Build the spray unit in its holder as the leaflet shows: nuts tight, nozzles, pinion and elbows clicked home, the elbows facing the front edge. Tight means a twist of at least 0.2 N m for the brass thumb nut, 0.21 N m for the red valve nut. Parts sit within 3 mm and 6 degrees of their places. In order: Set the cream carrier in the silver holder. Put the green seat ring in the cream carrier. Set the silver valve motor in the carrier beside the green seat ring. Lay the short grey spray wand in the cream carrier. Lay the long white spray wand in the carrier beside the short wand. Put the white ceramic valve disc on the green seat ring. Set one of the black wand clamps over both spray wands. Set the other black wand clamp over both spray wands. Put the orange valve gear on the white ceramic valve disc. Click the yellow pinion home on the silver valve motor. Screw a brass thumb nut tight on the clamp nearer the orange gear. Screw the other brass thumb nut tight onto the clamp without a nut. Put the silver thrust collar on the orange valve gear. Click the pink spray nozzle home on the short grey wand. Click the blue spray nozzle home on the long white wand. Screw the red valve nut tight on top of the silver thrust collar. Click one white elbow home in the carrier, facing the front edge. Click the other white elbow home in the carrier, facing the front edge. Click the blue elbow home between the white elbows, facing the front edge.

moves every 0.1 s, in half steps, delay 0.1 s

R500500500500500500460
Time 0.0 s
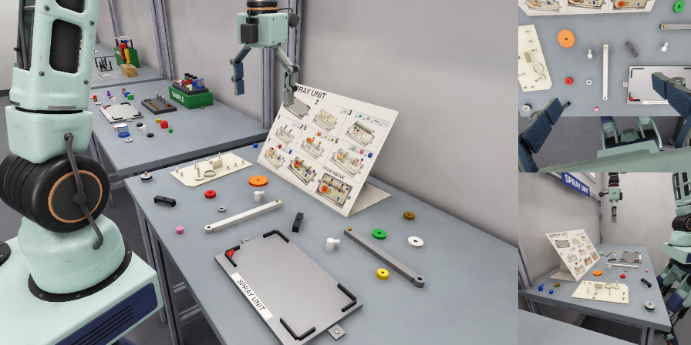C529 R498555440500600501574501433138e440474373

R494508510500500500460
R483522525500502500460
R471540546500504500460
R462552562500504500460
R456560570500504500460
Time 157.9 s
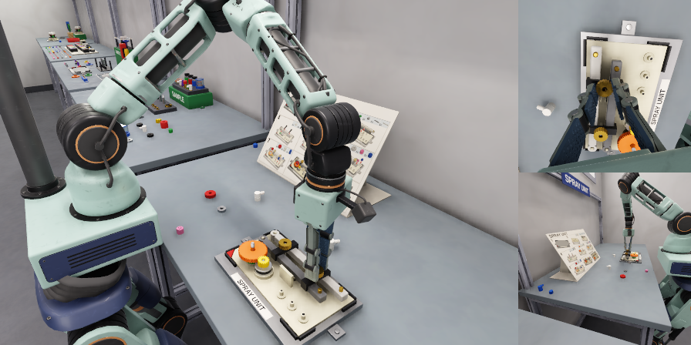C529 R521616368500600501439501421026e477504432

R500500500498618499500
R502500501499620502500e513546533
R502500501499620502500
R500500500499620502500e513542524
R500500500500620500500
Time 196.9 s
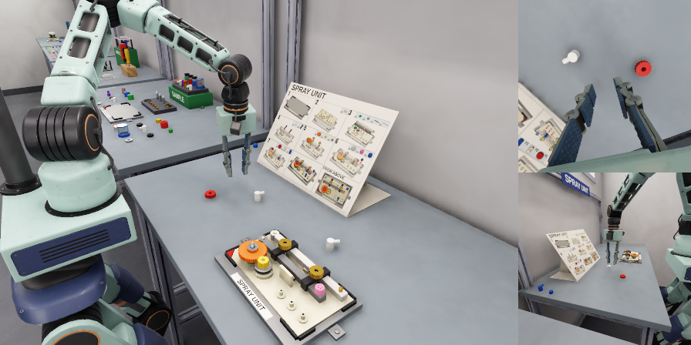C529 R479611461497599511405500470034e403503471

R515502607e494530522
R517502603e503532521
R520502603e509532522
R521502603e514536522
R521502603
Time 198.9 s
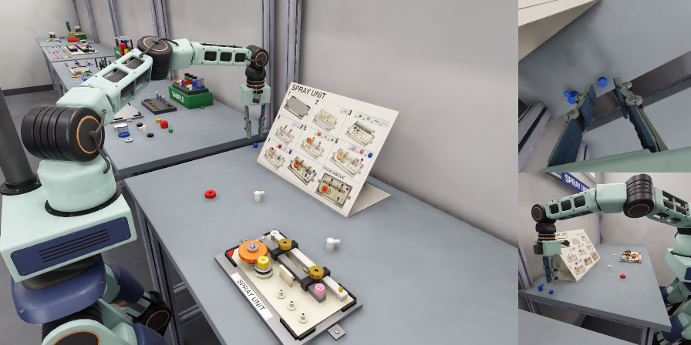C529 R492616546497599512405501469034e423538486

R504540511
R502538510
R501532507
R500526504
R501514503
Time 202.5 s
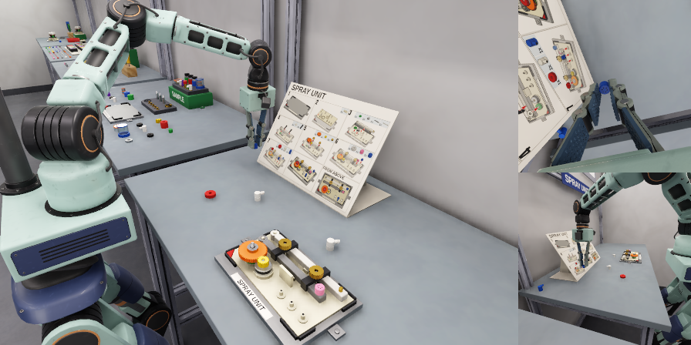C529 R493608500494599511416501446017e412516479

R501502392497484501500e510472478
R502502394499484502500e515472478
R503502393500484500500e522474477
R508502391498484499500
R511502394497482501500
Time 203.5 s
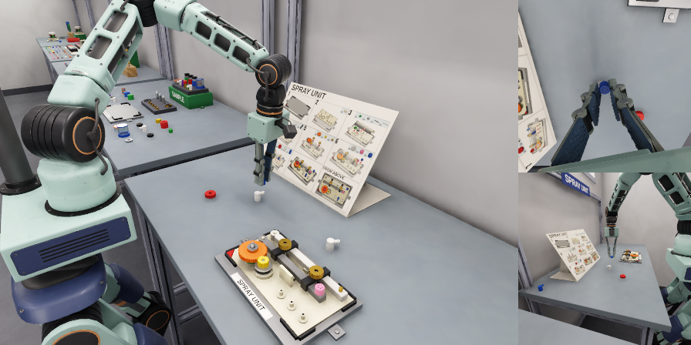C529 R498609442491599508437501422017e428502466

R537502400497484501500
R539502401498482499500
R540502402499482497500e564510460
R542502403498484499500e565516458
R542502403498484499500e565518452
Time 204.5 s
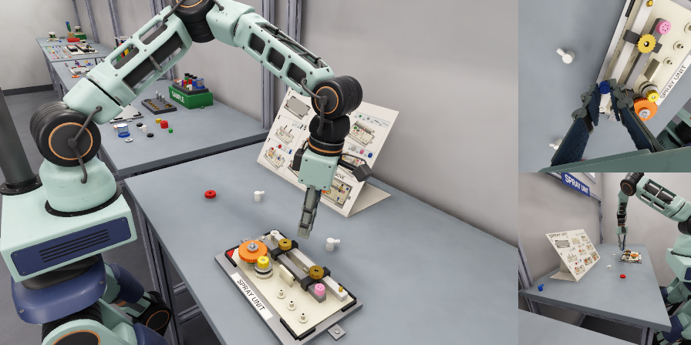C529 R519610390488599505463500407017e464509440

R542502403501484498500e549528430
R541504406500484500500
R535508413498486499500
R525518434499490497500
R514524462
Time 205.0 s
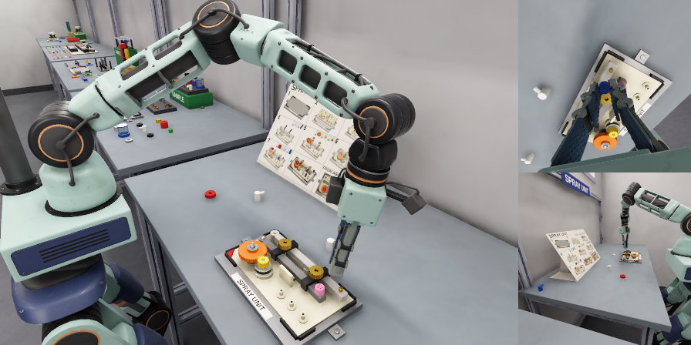C529 R530611364487599503477500403017e477517421

R507516486
hold
hold
hold
R500506500
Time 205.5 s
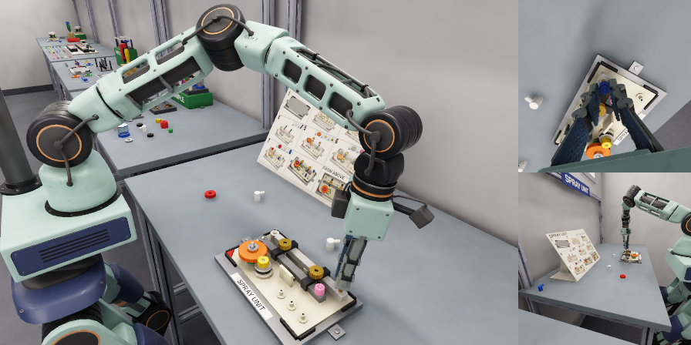C529 R532614359489599503479500402017e480519417

R500512500
R502514501
R502512501
R500514500
R500518500
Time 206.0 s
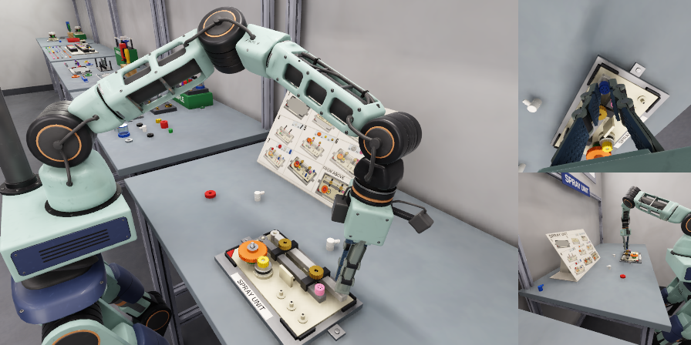C529 R532617359488599503479500402017e480520417

R500522500
R500528500
R500532500e506518505
R500532500
R500530500
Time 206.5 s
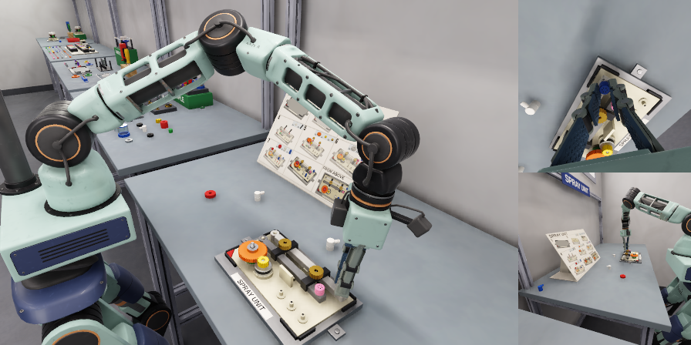C529 R532619359489599503479500402017e481522417

hold
hold
R500520500
R500512500
R500502500
R500494500
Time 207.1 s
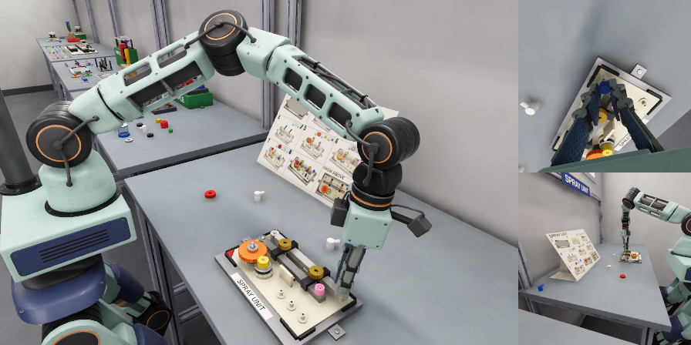C529 R532619359489599503479500402017e481522417

hold
hold
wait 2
R500498500
R500502500500500500512
hold
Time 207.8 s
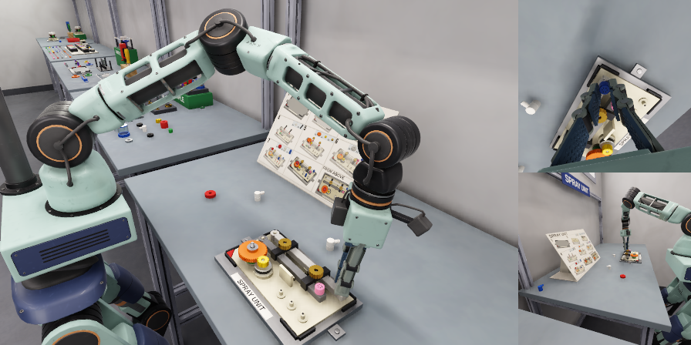C529 R532618359489599503479500402017e480521417

hold
hold
R500498500
R496476503
R493456510500498500519
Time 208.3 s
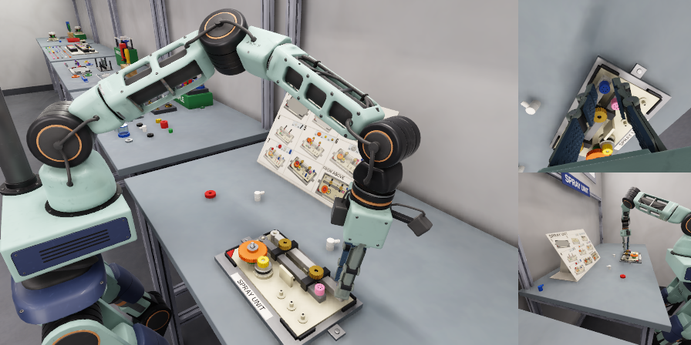C529 R532618359489599503479500402029e481521417

R473456538499494497500e469460541
R453470566499490497500e455450567
R441484587499488497500e441446576
R437496590501486498500e437450572
R435504593501486498500e432456567
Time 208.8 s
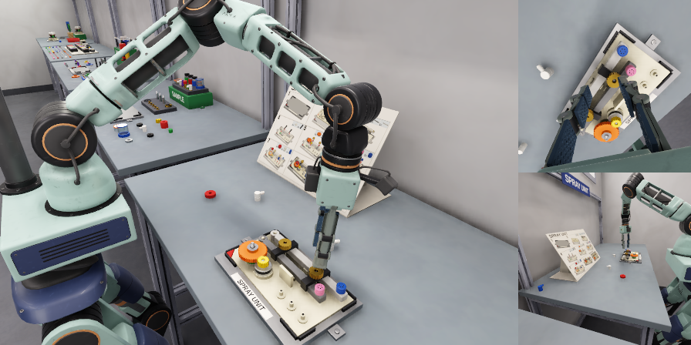C529 R522609374491600501487500401048e470509429

R436504591500486500500e429458561
R435502593500486500500e425460555
R437502590501486498500e421462549
R436504591501486498500
R435502593501486498500
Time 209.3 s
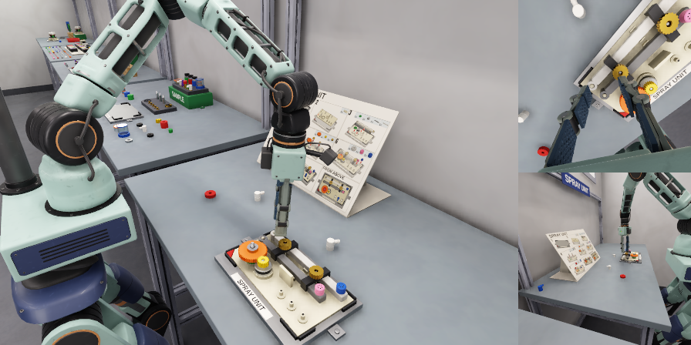C529 R504610399494600500500500400048e449498445

R435502593501486498500e414470532
R436504591501486498500
R437504590500488500500
R437502590500486500500
R435502593501486498500e414484512
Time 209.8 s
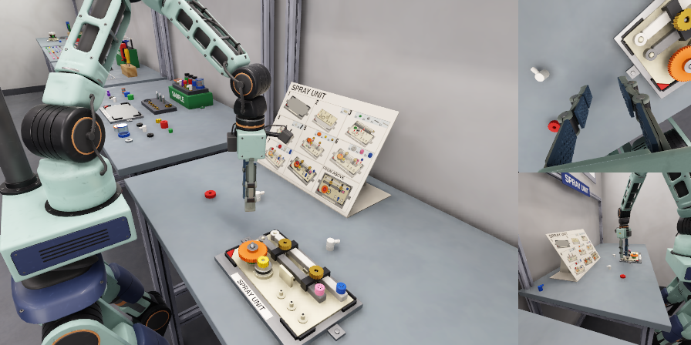C529 R488611422496600499512500401048e426489452

R435502593502486496500e416490509
R436504591501486498500e420492504
R437504590501486498500e427494500
R440504589503488499500e431498500
R442506583503488499500e440502500
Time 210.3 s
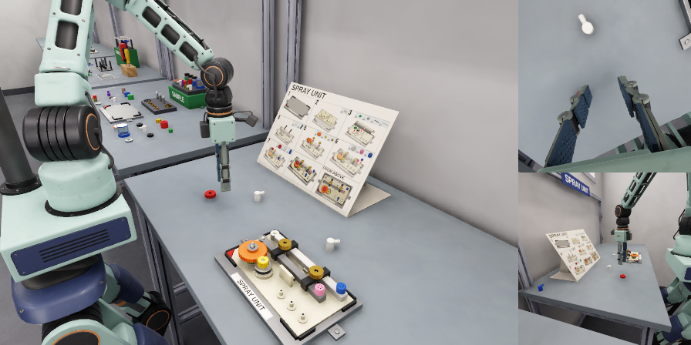C529 R469612449500600499526499403048e402486454

R457516562503492499500e463506507
R476524537502496501500e489508513
R490518515
R498506504
hold
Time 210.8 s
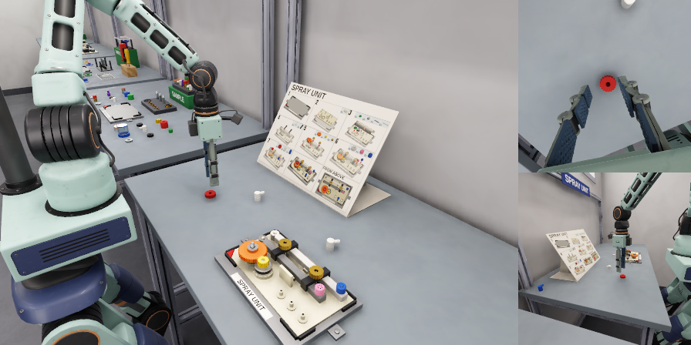C529 R461616461500600499531499405048e393488456

hold
R495516496
R488532492
R488540492
R492540494
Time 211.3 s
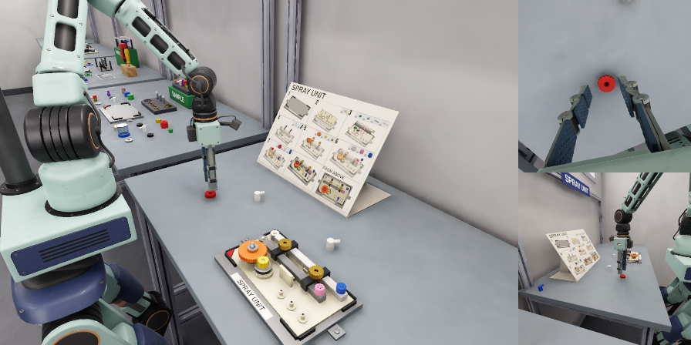C529 R459620460500600500531500405048e395489457

R495534496
R499526497
R501514498
R500504500
hold
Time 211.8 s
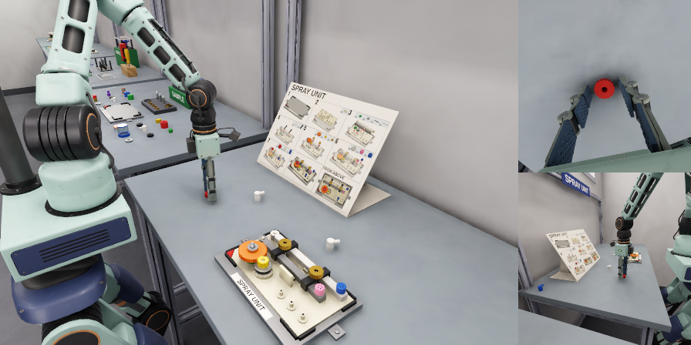C529 R458627459500600500531500405048e399491460

R499500502501500498460
R500500500501500498460
R500500500500500500460
R500500500500500500461
hold
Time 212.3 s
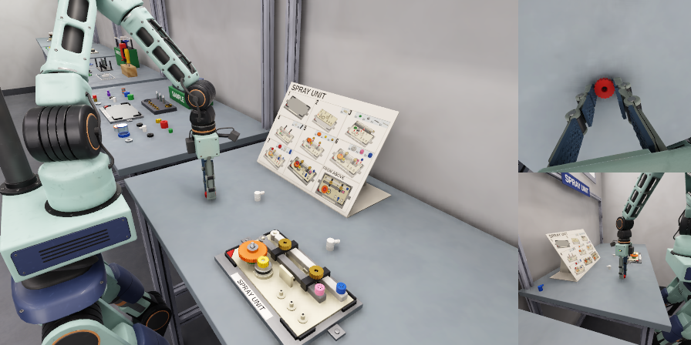C529 R458627459500600500531500405031e399491460

hold
R500496500
R500482500e487496496
R500468500e477490487
R500464500
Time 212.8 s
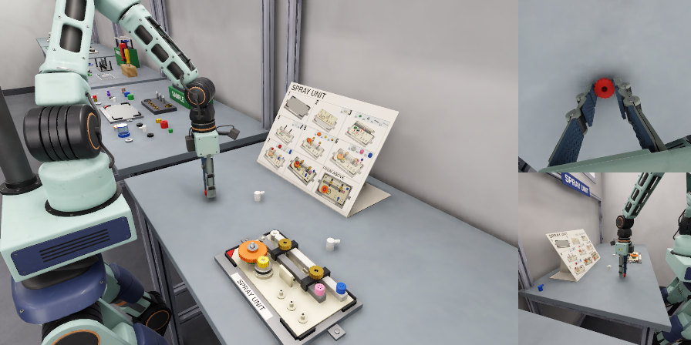C529 R458624459500600500531500405030e398490459

R500468500
R500482500
R500494500
hold
hold
R502478496500498500500
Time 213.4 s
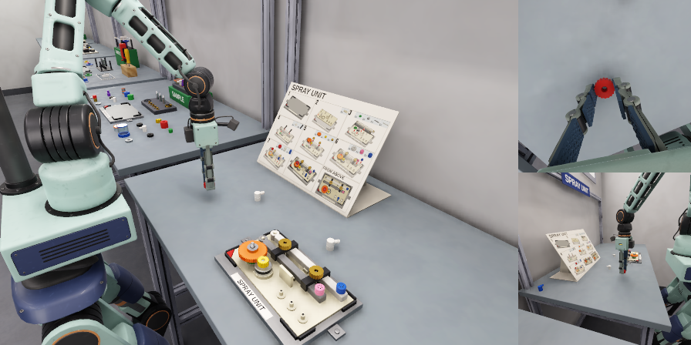C529 R458619459500600500531500405030e394488456

R505456489500494500500
R513452464499474502500
R527462435499452502500
R537476414499440502500e547464438
R541490404500434500500e555472442
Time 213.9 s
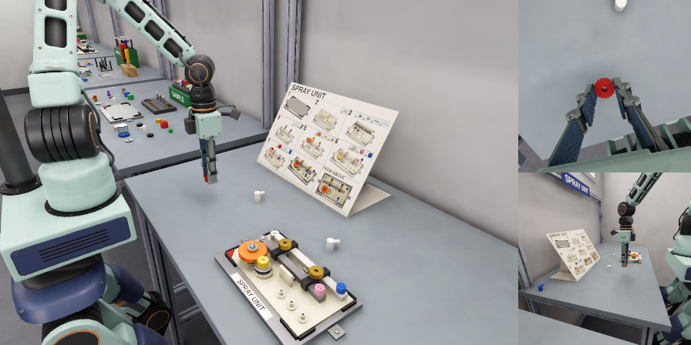C529 R461610451500600500549500413030e396481445

R540496404498430499500e556476443
R542496403498428499500e554480444
R542496403498428499500e551486449
R542496403498430499500e548492456
R541494404498430499500e545496466
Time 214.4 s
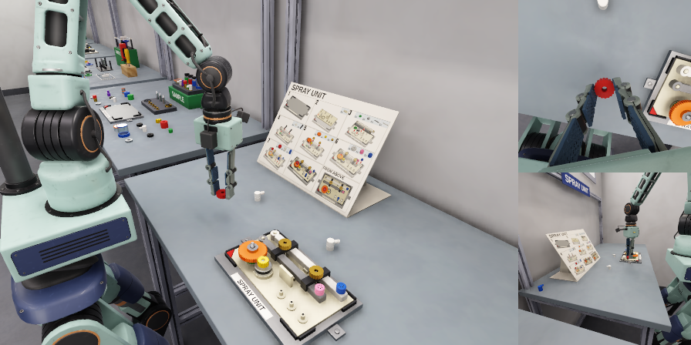C529 R473608425500600501592501460030e412474429

R541494404498430499500e545500471
R540496404498428499500e548504474
R540496404500428500500e549508477
R540498406500432500500
R537502414498440499500
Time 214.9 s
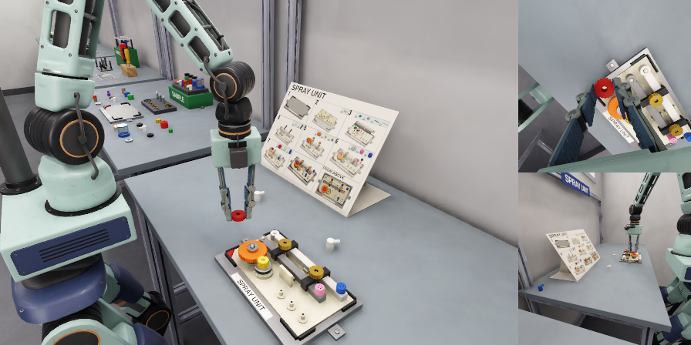C529 R484606399500600501597500525030e425475420

R528512438498460499500
R515520463498480499500
R507516486
hold
R500500500
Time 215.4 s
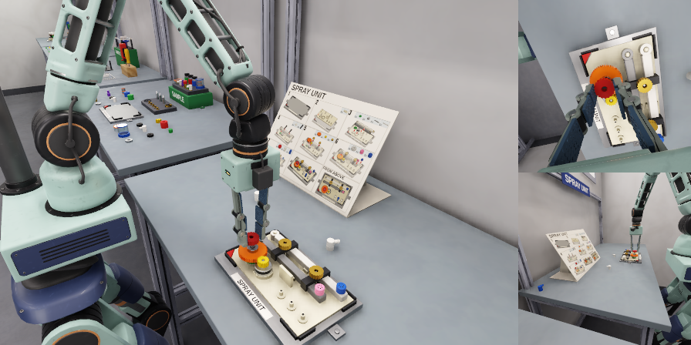C529 R490609385500600500584500554030e436478417

hold
hold
R500500500501500498500
R501502503
R501506503501500498500
R502508501
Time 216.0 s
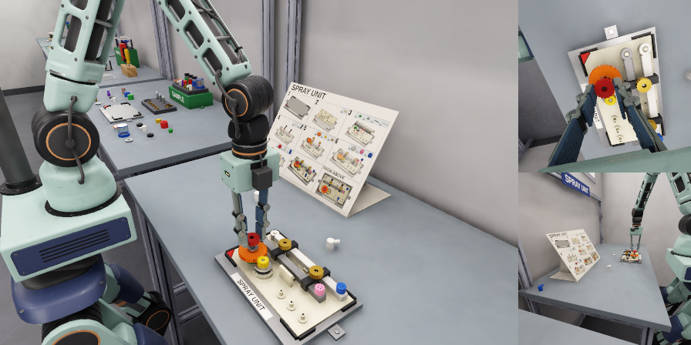C529 R491609385501600500584499554030e435478417

R501510498
R500510500
R500506500
hold
hold
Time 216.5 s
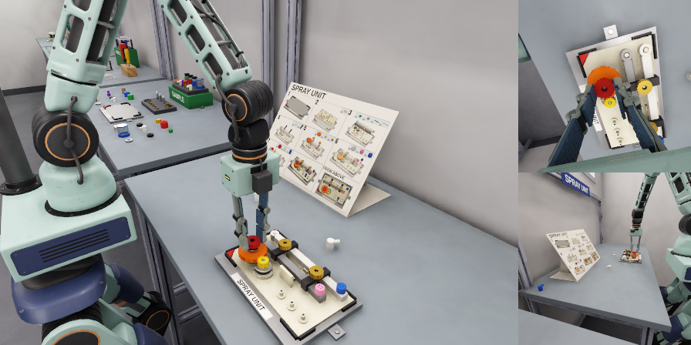C529 R491611385501600500584499554030e437478417

R499504502500548500500e508508521
R499504502500598500500
R499504502500616500500e511518545
R499502502500618500500
R499502502500620500500e514524553
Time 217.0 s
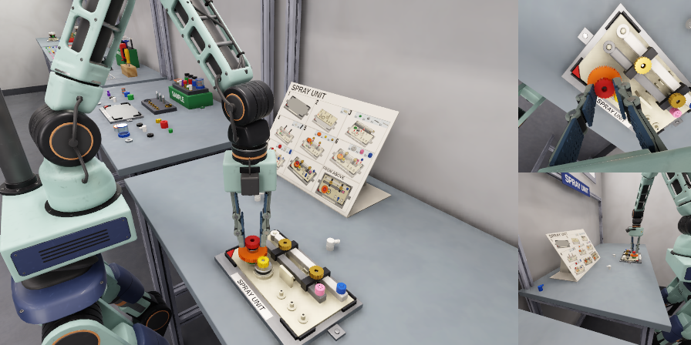C529 R491611385501600500600499490030e438481423

R499502502500620500500
R501502503498618499500e517532557
R501502503498618499500
R501502503498618499500e520542561
R502502501498618499500
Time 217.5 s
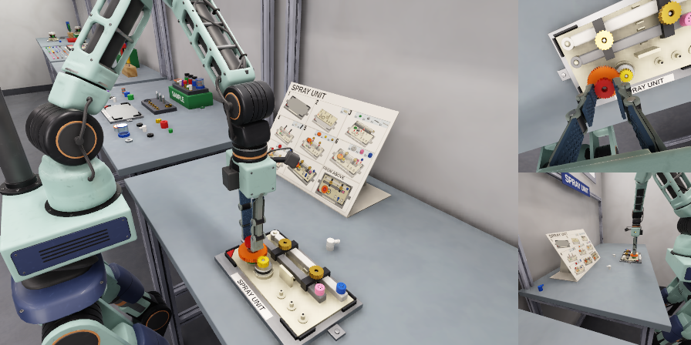C529 R490611385500600500536500407030e442488437

R502502501498618499500e520550556
R502500501498616499500
R502500501499616502500e521554550
R504500502500618500500
R503500504498618499500e518554542
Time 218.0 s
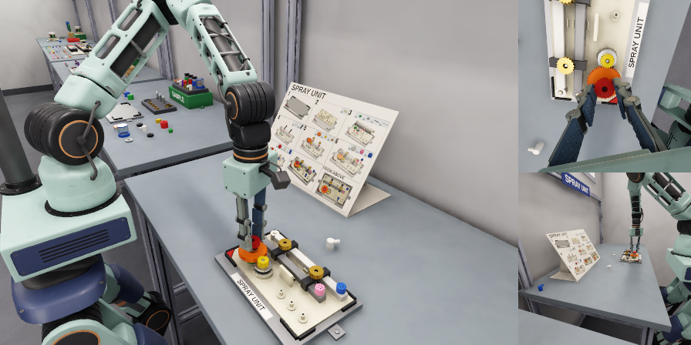C529 R490612385499600500442500419030e448500451

R503500504499616502500
R504500502500616500500e516552532
R504500502500616500500
R503500504499616502500
R503500504500618500500e513546524
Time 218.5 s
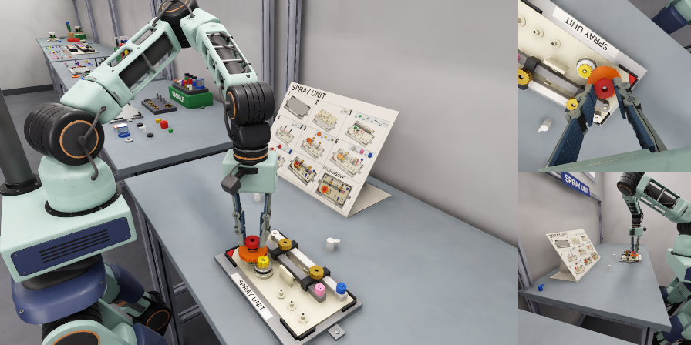C529 R490612385499600501403499526030e452514459

R503500504500616500500
R503500504500618500500e512544517
R503500504500618500500
R503500504502616501500e512542512
R503500504503616499500
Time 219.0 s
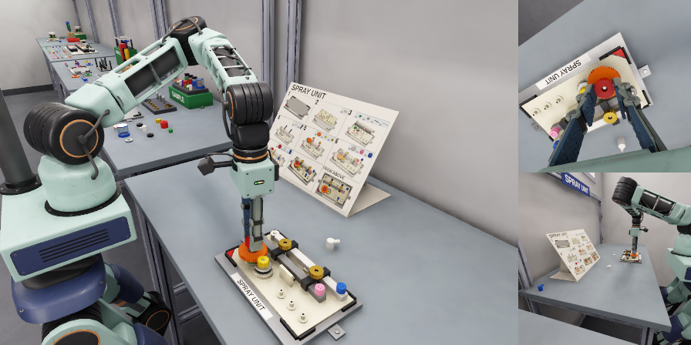C529 R490612385500600500468500595030e455525465

R503500504501618498500e506536510
R503500504503616499500e509540509
R503500504503608499500
R505500504501570498500
hold
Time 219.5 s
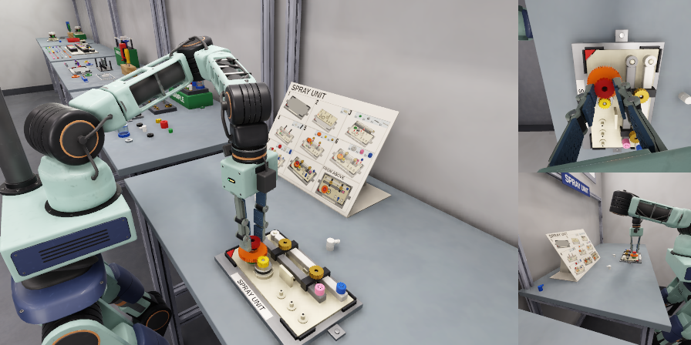C529 R490612384501600500573500569030e457536467

hold
hold
R501500503
R500500500503500499512
hold
hold
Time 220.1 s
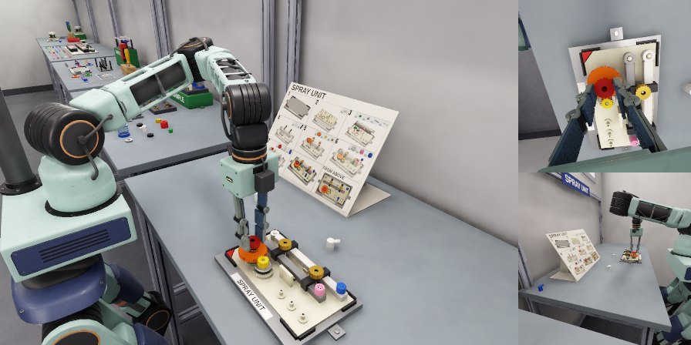C529 R490612384501600500576499565033e458536467

R498500499500498500500
R498500499500490500500
R500500500500450500500e498490499
R500498500500406500500
R500500500500384500500e492464494
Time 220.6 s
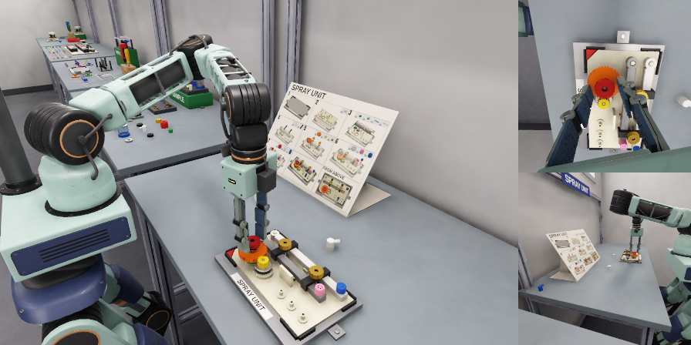C529 R490612384501600501557499582043e458535467

R500500500500380500500
R500498500500382500500e491464491
R499498502498382499500
R500500500498380499500e487462489
R500500500500380500500
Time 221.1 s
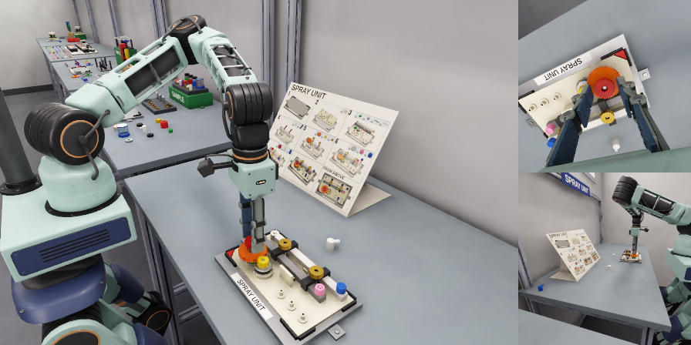C529 R490612385500600501451500587043e455525464

R501500498500382500500e488458483
R500498500500382500500
R500498500500380500500e484456481
R500500500500380500500
R500500500500380500500e483454474
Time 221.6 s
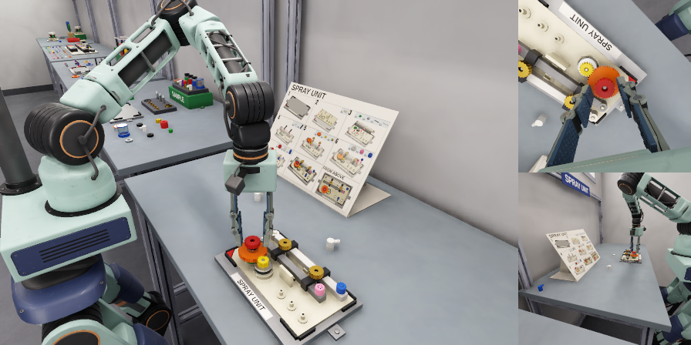C529 R490611385500600501400500505043e452513459

R500500500500380500500
R500500500500380500500e482452467
R500500500500382500500
R500500500500382500500e480452459
R500500500500380500500e481454456
